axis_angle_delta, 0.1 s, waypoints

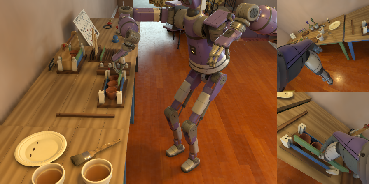R 526 -106 947, -9 13 -99, 84 -52 -15, 3, tips 16 39 125, 21 57 124, 4 56 122, -12 64 121. L 343 442 1191, 0 0 -100, -100 0 0, 96, tips 15 12 123, 21 -106 124, 4 -106 125, -13 -107 122. Base. Camera 1213 1106 1663, -48 -70 -53, -83 55 1

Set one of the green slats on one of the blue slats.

right position: 1.0 2.3 -1.1; rotation: 0.33 -0.94 0.01 0.4; gripper: 0.0; thumb: 0.1 1.8 -0.7; index: -0.1 -0.9 -0.3; middle: 0.1 -0.8 -0.4; ring: 0.0 0.0 0.0
left position: -0.1 0.0 0.1; rotation: -0.18 -0.98 0.04 0.2
base: 0.0 0.0 0.0
